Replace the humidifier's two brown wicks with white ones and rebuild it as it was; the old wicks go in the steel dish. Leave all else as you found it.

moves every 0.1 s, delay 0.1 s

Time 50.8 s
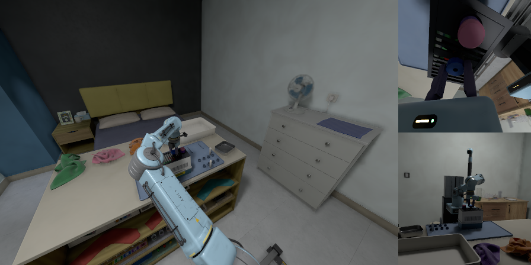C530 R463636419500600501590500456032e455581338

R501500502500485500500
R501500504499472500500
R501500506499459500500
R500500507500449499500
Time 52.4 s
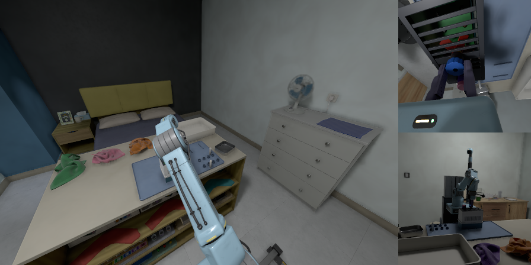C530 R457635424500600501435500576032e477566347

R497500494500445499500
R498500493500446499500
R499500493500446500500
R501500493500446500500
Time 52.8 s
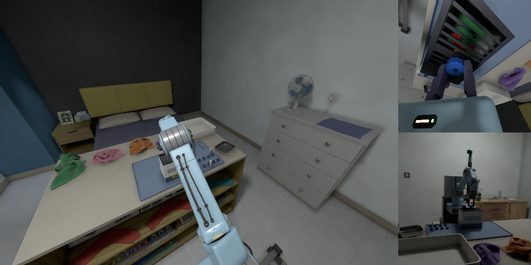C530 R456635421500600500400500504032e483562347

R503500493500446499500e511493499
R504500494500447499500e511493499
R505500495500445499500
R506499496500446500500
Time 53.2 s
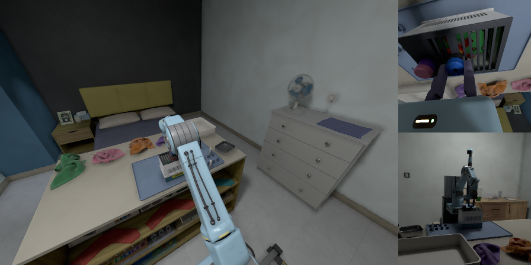C530 R457635419500600500428500430032e488559347

R507499497500446500500
R507499499500445500500
R508499500500445500500
R507499502500447500500
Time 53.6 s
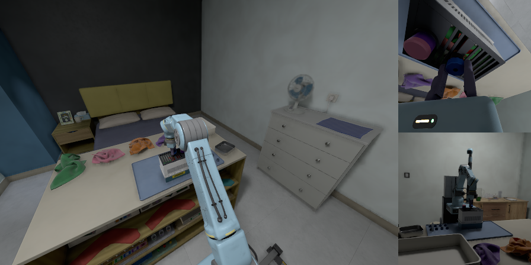C530 R460635417500600500502500400032e496557349

R507499503500448500500
R506499504500448500500
R505499505500448500500
R504499506500450500500
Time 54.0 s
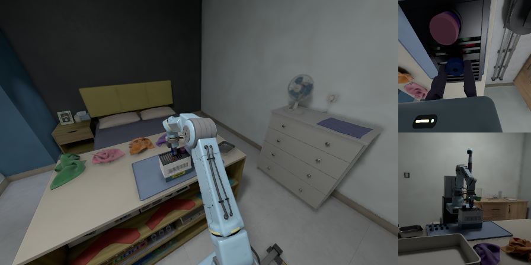C530 R463635419500600500573500431032e502558352

R503499506500458500500
R502499505500468500500
R501499503500482500500
hold
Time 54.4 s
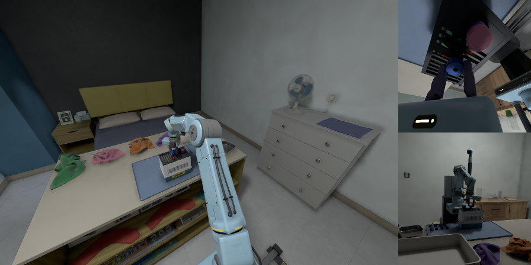C530 R464635421500600500598500482032e506560355

hold
R500499500500501500510
hold
hold
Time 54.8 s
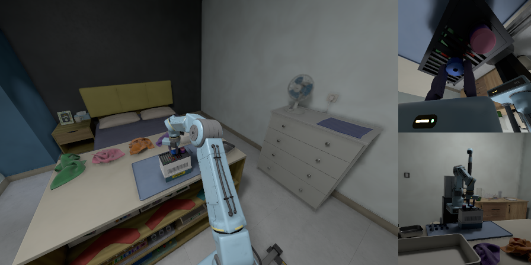C530 R464635421500600500599500484036e506560355

hold
hold
R502500499500502500500
R503500498500506500500
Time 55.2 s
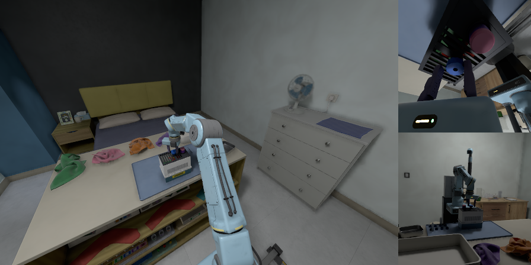C530 R464635421500600500598500482042e506560354

R502500497500519500500
R499501495500532500500
R496500493500542500500
R495499493500548500500
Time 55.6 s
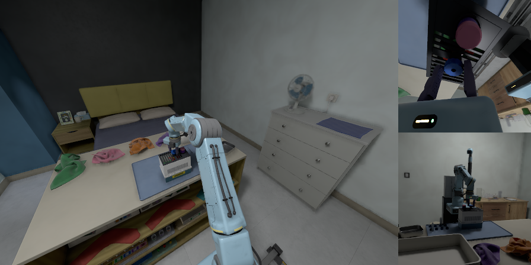C530 R464635418500600500582500442042e503558352

R493500494500551500500
R492501495500552500500
R492500497500554499500
R491499499500554499500
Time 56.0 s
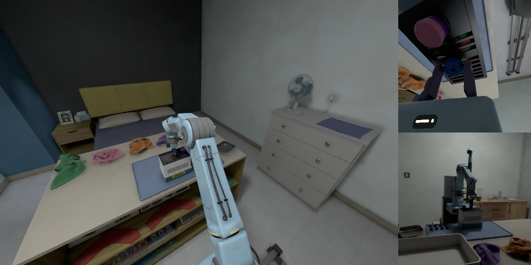C530 R461635416500600500518500402042e497557349

R491500501500553500500
R491500502500554500500
R492500504500553500500
R492500506500553500500
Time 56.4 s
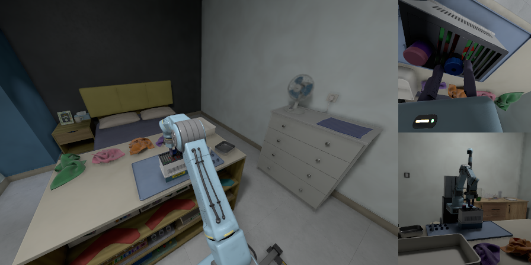C530 R457635417500600500441500419042e489558347

R494500507500554500500
R496500508500554500500
R497501508500552500500
R499501509500553500500
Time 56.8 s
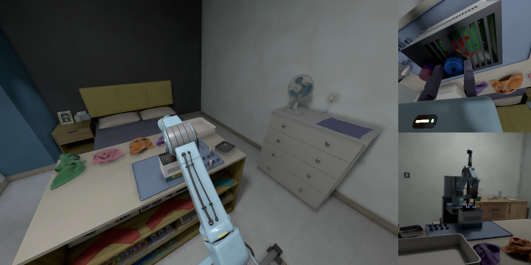C530 R455635421500600500401500486042e482562347

R501500509500554500500
R503500509500554500500
R504500508500553500500
R506500507500553500500
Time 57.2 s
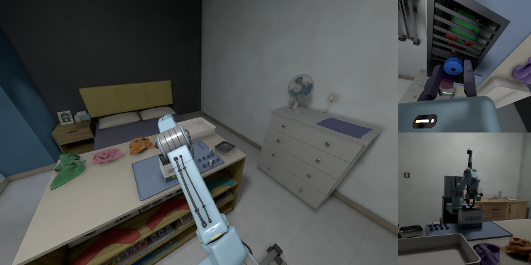C530 R456635424500600500421500561042e478567347

R507500506500554500500
R508500504500553500500
R508500503500552500500e488507497
R510500501501553500500e487506496
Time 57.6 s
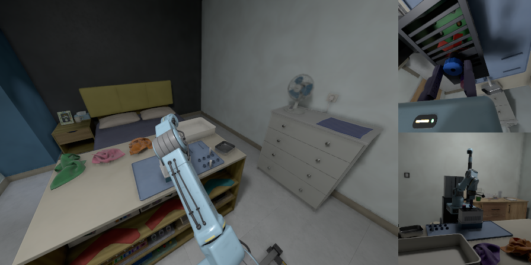C530 R459635426500600500489500599042e473570347

R509501499500553500500
R509500497500553500500
R508500495500553500500
R506500493501553500500
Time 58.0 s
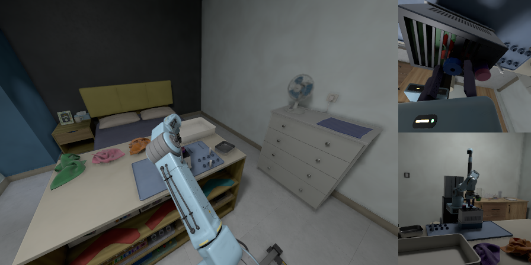C530 R463635425500600500564500577042e468572344

R506499493501553500500
R504499492500553500500
R502500491500554500500
R500500491500552500500
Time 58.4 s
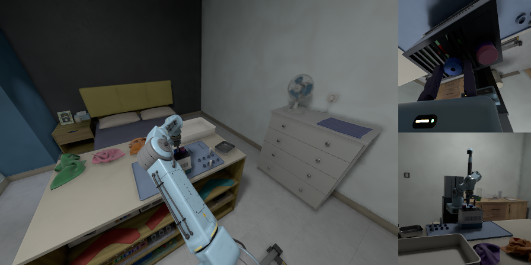C530 R465634422500600500600500506042e461575340

R499500492500543500500
R499501495501534500500
R499501497501519500500
R500500499500507500500
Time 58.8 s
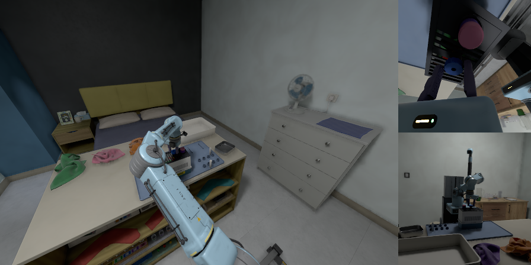C530 R464635419500600501590500457042e456579338

hold
hold
R497501500e496507501
R496502501500500500460e495509501
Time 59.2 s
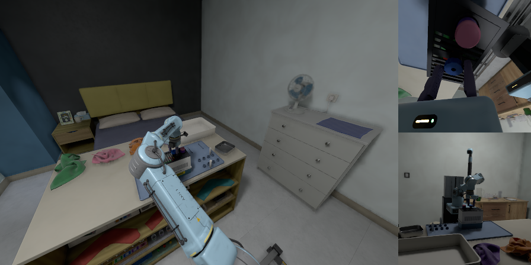C530 R464634419500600500590500456042e455580338

R497503501500500500460e496507500
R499501500500500500460
hold
hold
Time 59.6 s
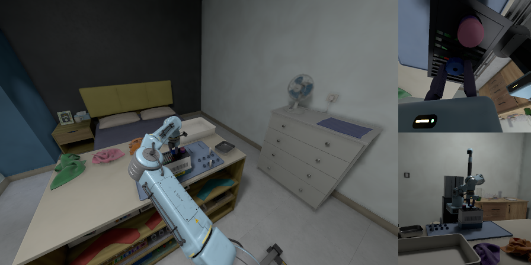C530 R463635419500600500590500456032e454581338

hold
R500501500499497500500
R500501502499487500500
R500501503500475500500
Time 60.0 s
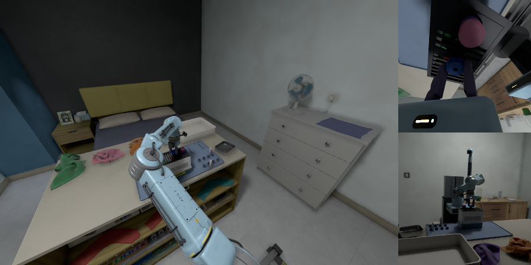C530 R464635420500600500593500464032e455580338

R500501505500461500500
R500501507499451500500
R498501507499447500500
R497501507499446500500
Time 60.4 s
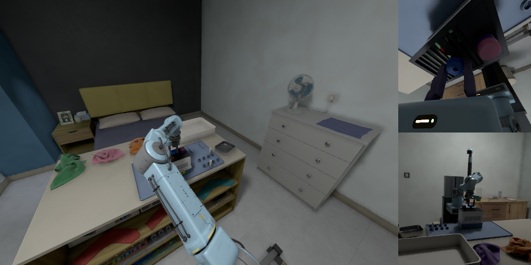C530 R464635422500600500595500530032e462575341

R495501506500445500500
R494501505500446500500
R493502504499445500500
R493502503500446500500
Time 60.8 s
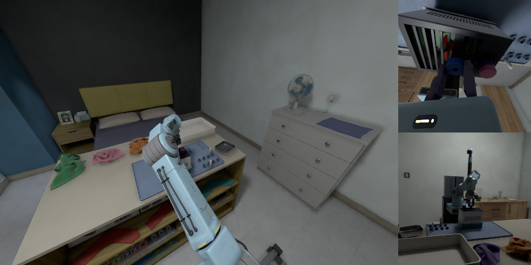C530 R462635425500600500543500590032e469571344

R492502501500446500500
R492502500499445500500
R492502498500445500500
R493502496500446500500
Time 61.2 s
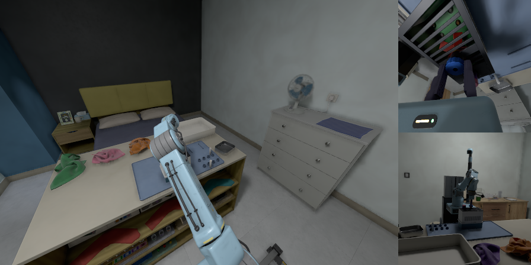C530 R458635425500600500463500593032e474568346

R493502495499447500500
R495502494499447500500
R496502493500446500500
R497502493500446500500
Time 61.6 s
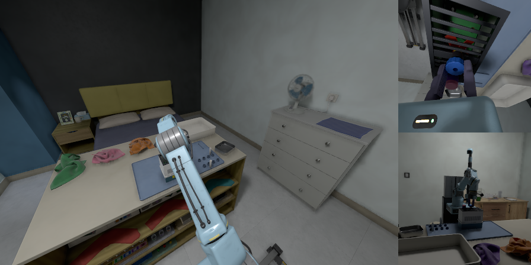C530 R456635423500600500407500537032e479565347

R499502492499446500500e509492499
R500502492499446500500
R502502492500446500500
R503502493500445500500
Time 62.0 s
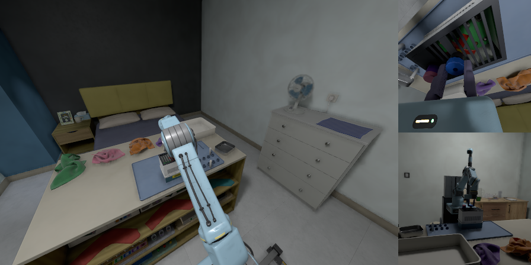C530 R456635420500600500409500459032e484561346

R505502494499445500500
R506502495499446500500
R507502496500446500500
R507502498500445500500
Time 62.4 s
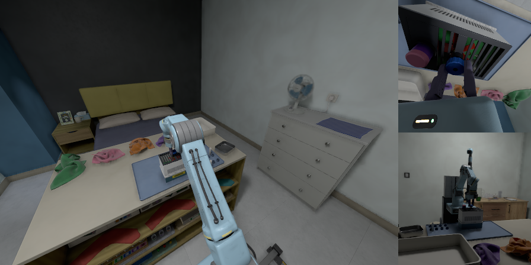C530 R459635417500600500468500405032e491558347

R507502499500446500500
R507502501500446500500
R507502502500446500500
R506502504500446500500
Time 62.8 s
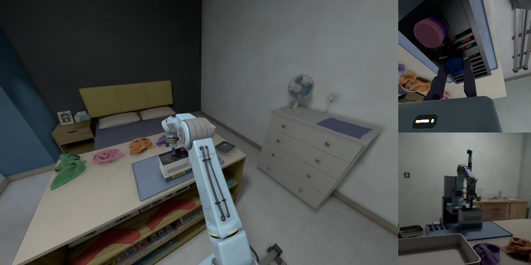C530 R462635418500600500547500412032e499557350

R505502505500447500500
R504502506500448500500
R503502505500456500500
R501502504500467500500
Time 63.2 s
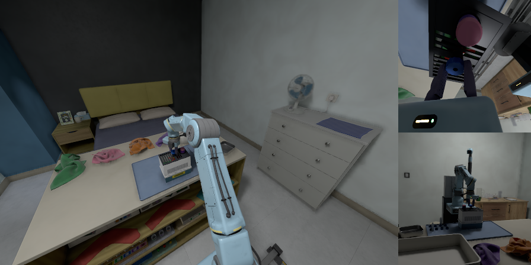C530 R464635420500600500594500466032e504559353

R500502503499480500500
hold
R500502500500499500500
hold
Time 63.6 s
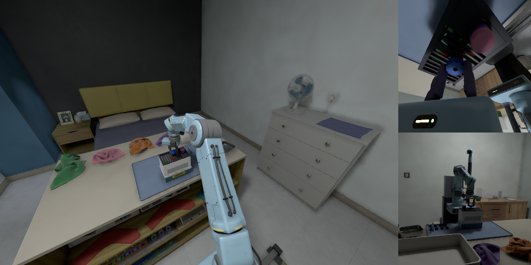C530 R464635421500600500599500484032e505560354

hold
R499502500500501500510
R499502500500501500509
hold
hold
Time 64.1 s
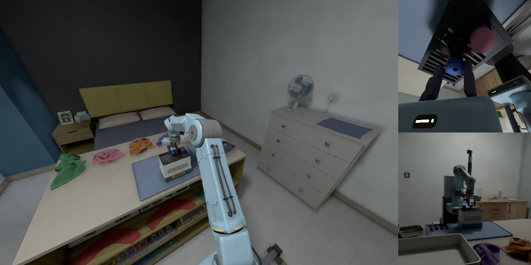C530 R464635421500600500599500484041e505560354

hold
R501501499499503500500
R503501498499507500500
R502501497500518500500
R500500495500531500500
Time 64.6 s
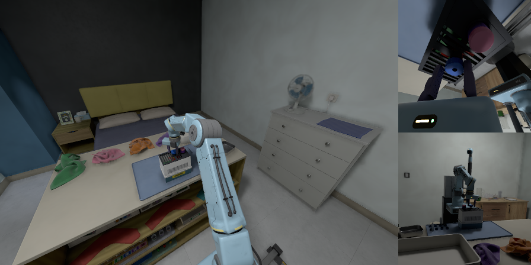C530 R465635420500600500597500477041e505559354

R497500494500541500500
R495500494500548500500
R494500494500551499500
R492500495500553499500
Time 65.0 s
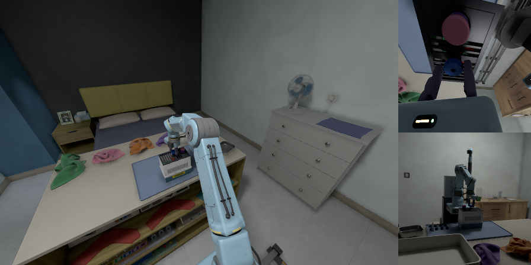C530 R463635418500600500564500423041e500557350

R491500497501553500500
R491500499501553500500
R491500500500554500500
R491501502500554500500
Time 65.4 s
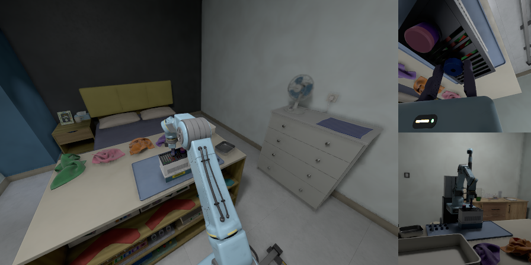C530 R459635416500600500489500401041e493557347

R492501504500553499500
R492501505500554499500
R493500507500553500500
R496500508500554500500
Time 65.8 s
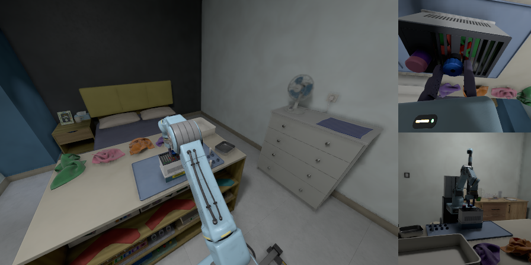C530 R456635418500600500421500438041e485560346

R498500509500553500500
R498500509500553500500
R500500509500553500500
R503501509500553500500
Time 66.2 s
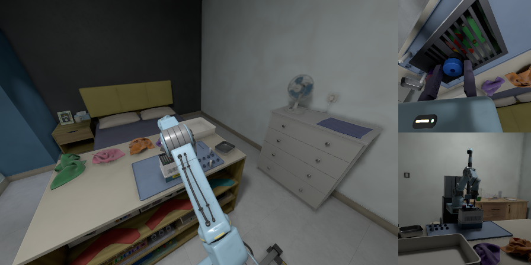C530 R455635422500600500401500514041e479565347

R504501508500554500500e487512500
R506500507500553500500
R507500506500553500500
R508500505500553500500
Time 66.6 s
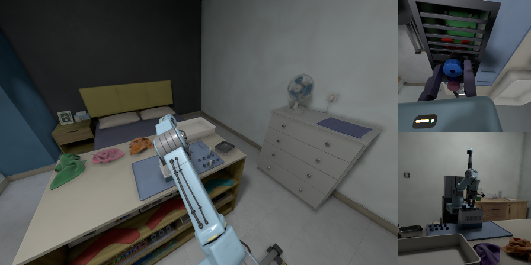C530 R457635425500600500441500581041e475569347

R509500503500553500500
R509501501500553500500
R509500499501553499500
R509500497500553499500
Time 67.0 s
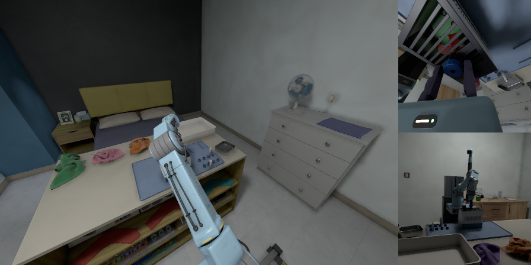C530 R461635426500600500517500598041e470572346

R508500495500553500500
R507500494501554500500
R505500493501553500500
R504500492500553500500e481511491
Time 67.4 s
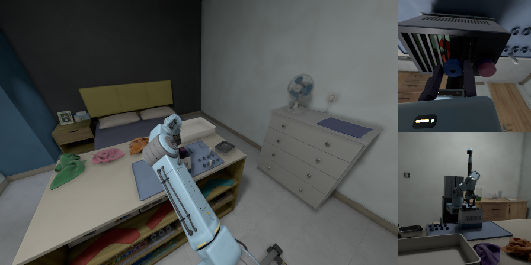C530 R464635424500600500583500556041e464574343

R503500491500554500500e480512490
R500500491501553500500
R500500492501545500500
R499501494500535500500
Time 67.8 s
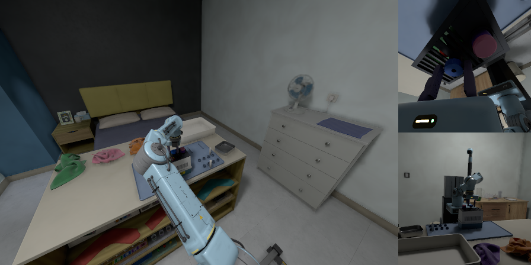C530 R465635420500600500598500481041e457579339

R499500497500520500500
R499500499500507500500
hold
hold
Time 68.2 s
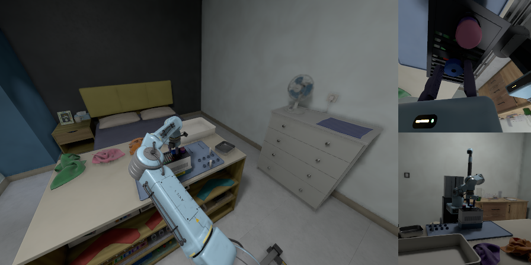C530 R464635419500600500590500456041e455580338

R499500501
R498500501500500499460
R498500501
hold
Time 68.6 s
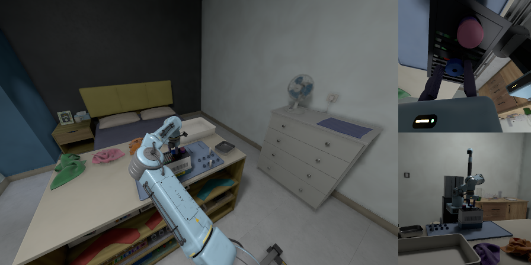C530 R464635419501600500590499456033e455581338

hold
hold
hold
R500499500500498500500
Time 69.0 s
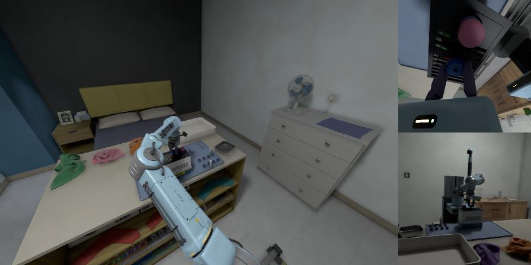C530 R463635419501600500590499456032e455581338

R501499501500487500500
R501500503500474501500
R501500505499461500500
R500500507499451500500
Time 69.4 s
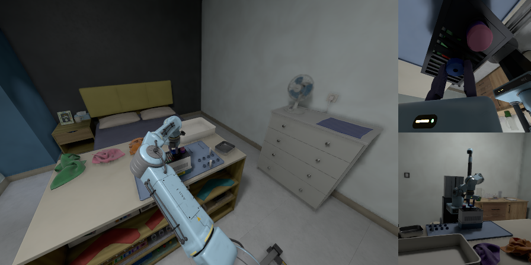C530 R464635421501600500600499491032e458578339

R499500507499446500500
R498500507499445500500
R496500506499446500500
R495500505499446500500
